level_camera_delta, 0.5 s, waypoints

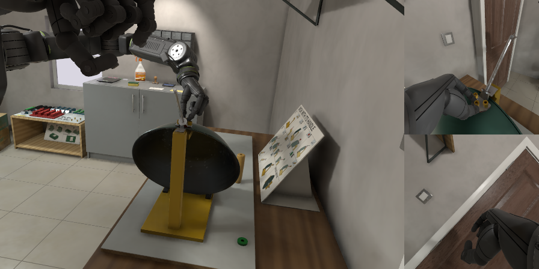R -60 29 265, 63 77 -10, 76 -64 -11, 11, tips 14 23 91, 14 56 92, 5 36 62, -8 34 55, -17 33 50. L -24 223 760, -28 85 -45, -84 0 54, 0, tips 11 -30 105, 14 -48 106, 5 -37 57, -8 -35 50, -18 -34 46. Base. Camera 538, 3 33 94, 100 -8 0

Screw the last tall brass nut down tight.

R499500499499500500501t500500500i501499500m500500500r500500500l500500499 L498499499500488501504t500504500i500497500m500500500r500500500l500500500 B500500500
